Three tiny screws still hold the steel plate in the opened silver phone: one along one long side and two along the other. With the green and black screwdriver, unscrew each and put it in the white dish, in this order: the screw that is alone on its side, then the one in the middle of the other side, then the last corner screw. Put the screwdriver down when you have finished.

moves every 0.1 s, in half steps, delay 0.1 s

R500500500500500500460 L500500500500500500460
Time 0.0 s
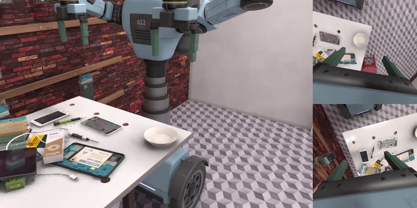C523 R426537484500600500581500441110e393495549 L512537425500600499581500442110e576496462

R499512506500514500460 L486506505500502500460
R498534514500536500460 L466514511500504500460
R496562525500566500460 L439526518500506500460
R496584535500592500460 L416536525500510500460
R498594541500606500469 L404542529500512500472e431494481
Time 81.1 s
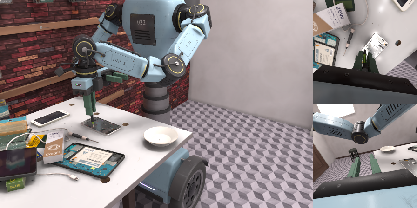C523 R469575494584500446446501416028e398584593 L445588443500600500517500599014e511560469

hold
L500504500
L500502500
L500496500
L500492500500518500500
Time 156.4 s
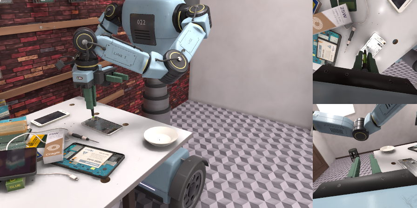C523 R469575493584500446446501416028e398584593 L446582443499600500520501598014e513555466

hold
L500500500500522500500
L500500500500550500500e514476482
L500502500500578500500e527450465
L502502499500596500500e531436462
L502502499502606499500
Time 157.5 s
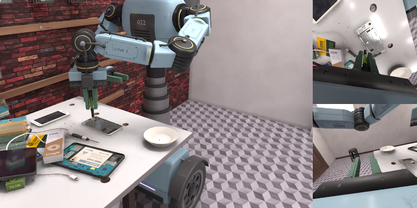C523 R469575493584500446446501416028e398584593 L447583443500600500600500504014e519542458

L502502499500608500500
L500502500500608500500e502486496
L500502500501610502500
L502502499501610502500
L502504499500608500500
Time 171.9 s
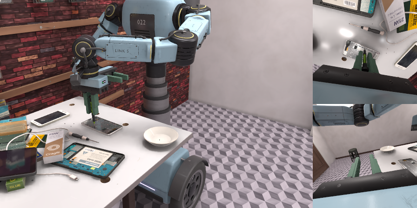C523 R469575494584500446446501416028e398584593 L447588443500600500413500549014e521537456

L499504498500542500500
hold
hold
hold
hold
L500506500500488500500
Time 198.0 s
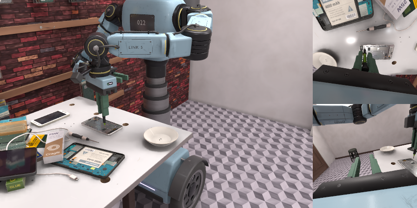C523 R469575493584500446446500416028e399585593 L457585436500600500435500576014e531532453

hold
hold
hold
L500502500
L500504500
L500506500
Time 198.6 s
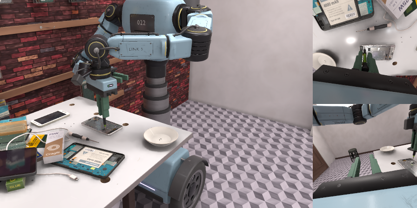C523 R469575493584500446446500416028e399585593 L457587436500600500435500576014e531533453

L500506500
hold
L500504500
hold
hold
L500504500500478500500
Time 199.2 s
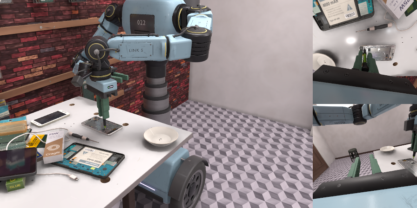C523 R469575493584500446446500416028e399585593 L457588436500600500435500576014e531534453

L500504500500440500500
L500504500500414500500
L502504499500404500500
L502504499502402499500
L502504499502402499500
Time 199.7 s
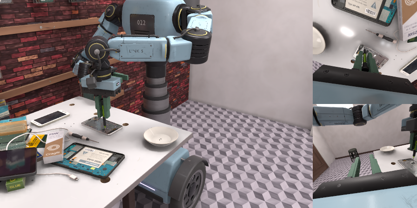C523 R469575494584500446446500416028e399585593 L457588436500600499402500522014e531535453

L501504502500402497500
L501504502499402498500
L500504500499404498500
L502504499502402499500
L502504499502402499500
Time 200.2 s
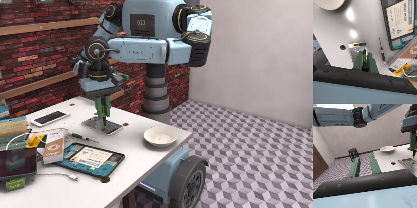C523 R469575493584500446446500416028e399585593 L457588436500600500422500438014e530538454

L503506500500402500500
L501504502499402498500
L501504502502402499500
L500504500502402499500
L501506502502402499500
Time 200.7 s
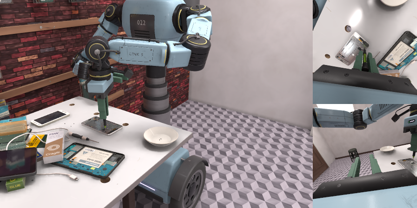C523 R469575493584500446446500416028e399585593 L458588436500600500500500400014e530541455

L501506502500402500500
L501504502500402500500
L501504502502402499500
L500504500502402499500
L500504500502402499500
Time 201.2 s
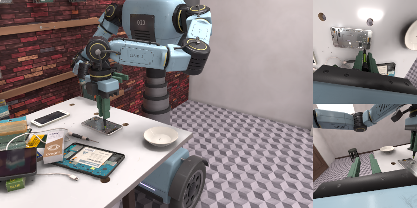C523 R469575493584500446446500416028e399585593 L458588436500600500578500437014e530544456

L501504502500402500500
L501506502499402498500
L500506500499402498500
L500504500502402499500
L500504500502402499500
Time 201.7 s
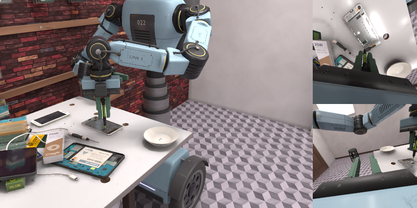C523 R469575494584500446446500416028e399585593 L458588436500600500598500522014e529548457

L500504500500402500500
L500504500500402500500
L500504500500402500500
L500504500500402500500
L500504500499402498500
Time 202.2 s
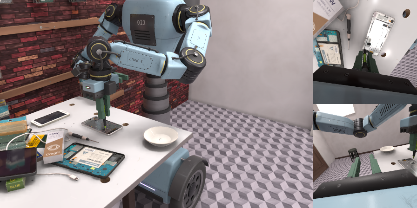C523 R469575493584500446446500416028e399585593 L458588436499600500544500590014e527553459

L500506500499430498500
L500506500500470500500
hold
L500504500500498500500
hold
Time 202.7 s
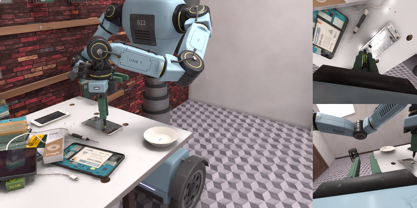C523 R469575494584500446446500416028e399585593 L458588436499600500505501600014e526555461

hold
hold
L500498500
L500492500502508499500
L500492500500546500500
L500494500500588500500e515468484
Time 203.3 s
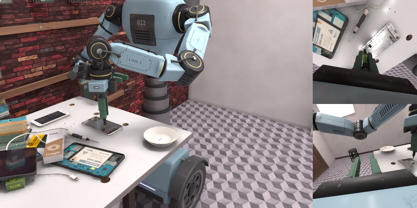C523 R469575493584500446446500416028e399585593 L458587436500600500506500600014e525555461

L500498500500610500500e517460480
L500500497501612502500
L500502500501612502500
L500500500500612500500
L500498500500614500500e504478492
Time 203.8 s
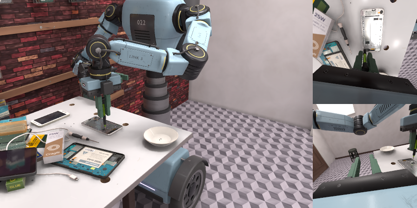C523 R469575493584500446446500416028e399585593 L458587436499600500584500554014e528548457

L500500500500614500500
L500500500500614500500
L500500500500614500500
L499498498500614500500
L499500498500612500500
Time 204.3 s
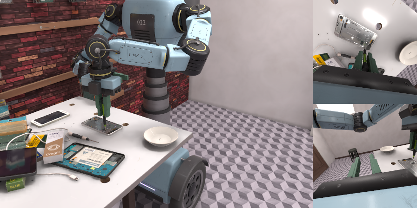C523 R469575493584500446446500416028e399585593 L458587436500600500589500453014e529544456

L500502500500614500500
L500500500500612500500e504482495
L500498500500612500500
L500498500500614500500
L500500500500614500500
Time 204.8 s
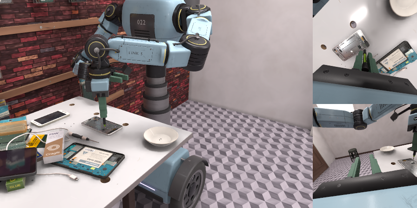C523 R469575493584500446446500416028e399585593 L457587436500600500504500400014e530540455

L500500500501614502500
L500500500501612502500
L499500498500614500500
L499500498500612500500e500486497
L500500500500614500500
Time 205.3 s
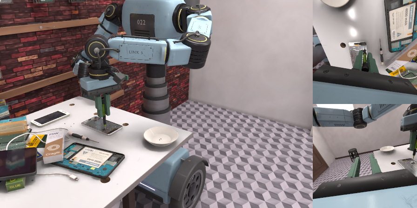C523 R469575493584500446446500416028e399585593 L457587436500600500416500446014e530539454

L500502500498612501500
L500504500501614502500
L500502500501614502500
L500500500500604500500
L500500500498568501500
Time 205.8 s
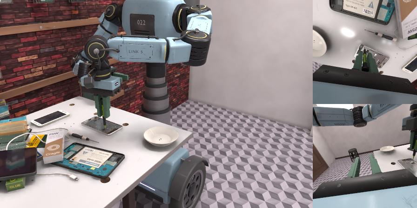C523 R469575493584500446446500416028e399585593 L457587436500600500411500546014e530537454

hold
L500500500500504500500
L500500500
hold
L500504500
